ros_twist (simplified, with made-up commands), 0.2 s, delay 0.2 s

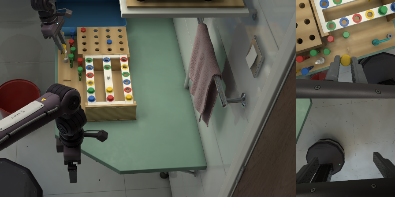R 418 -308 1064, 0 0 -100, 0 -100 0, 110. L 370 340 942, 32 -12 -94, -35 -94 0, 21. Base. Camera 446 -1114 2317, 14 64 -76, 99 -10 9

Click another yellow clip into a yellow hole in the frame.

right_twist: {linear: {x: 0.002, y: 0.000, z: -0.001}, angular: {x: 0.00, y: 0.00, z: 0.00}}
right_gripper: {position: 0.110}
left_twist: {linear: {x: 0.143, y: -0.146, z: -0.002}, angular: {x: 0.00, y: 0.00, z: 0.00}}
left_gripper: {position: 0.000}
cmd_vel: {linear: {x: 0.000, y: 0.000}, angular: {z: 0.00}}
